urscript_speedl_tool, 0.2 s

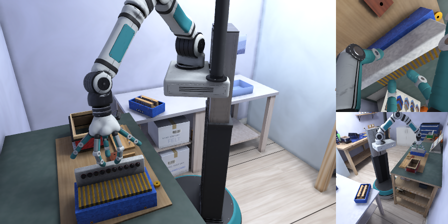R -203 511 694, 7 98 -21, 32 -22 -92, 58, tips 0 -37 147, 113 -37 129, 22 30 147, -22 30 147, -112 -37 129. Base. Camera 1510, 0 44 90, 100 1 0

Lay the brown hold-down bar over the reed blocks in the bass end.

speedl(in_tool([0.000, -0.002, 0.089, -0.03, 0.03, -0.04]), a=5)
rq_move(161)
set_thumb([0.000, 0.000, 0.000])
set_index([0.000, 0.000, 0.000])
set_middle([0.000, 0.000, 0.000])
set_ring([0.000, 0.000, 0.000])
set_little([0.000, 0.000, 0.000])
set_base([0.000, 0.000, 0.00])
